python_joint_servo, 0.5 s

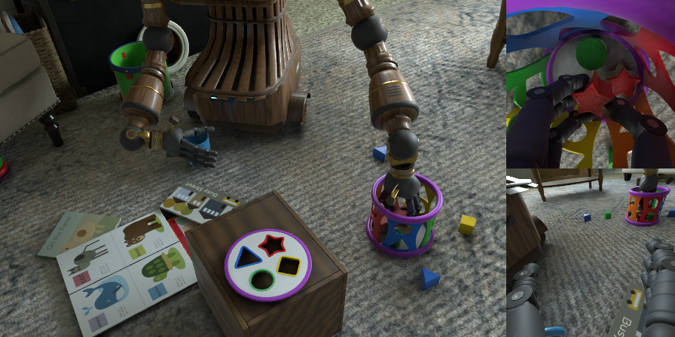R joints 7 -3 59 66 -102 -29, 360 -1 181, -36 90 -24, 93 37 0, 126, tips 0 -75 145, 23 74 147, 0 74 147, -23 74 147. L joints 8 33 55 30 -62 53, 445 578 83, 8 11 -99, -33 -93 -13, 23, tips 0 22 144, 23 -11 148, 0 -19 146, -23 2 143. Torso joints 238. Camera 1369 489 1070, -70 -25 -67, -27 96 -8
right.servo_j([0.122, -0.045, 1.028, 1.149, -1.781, -0.505])
right.gripper.move(0.126)
right.move_thumb(0.000, -0.075, 0.145)
right.move_index(0.023, 0.074, 0.147)
right.move_middle(0.000, 0.074, 0.147)
right.move_ring(-0.023, 0.074, 0.147)
left.servo_j([0.136, 0.574, 0.961, 0.526, -1.087, 0.925])
left.gripper.move(0.023)
left.move_thumb(0.000, 0.022, 0.144)
left.move_index(0.023, -0.011, 0.148)
left.move_middle(0.000, -0.019, 0.146)
left.move_ring(-0.023, 0.002, 0.143)
torso.move(0.238)

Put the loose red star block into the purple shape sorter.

right.servo_j([0.123, -0.045, 1.027, 1.149, -1.781, -0.505])
left.servo_j([0.166, 0.557, 0.894, 0.513, -1.049, 0.900])
left.gripper.move(0.008)
left.move_thumb(0.000, 0.005, 0.138)
left.move_index(0.023, 0.006, 0.140)
left.move_middle(0.000, -0.006, 0.142)
left.move_ring(-0.023, 0.003, 0.142)
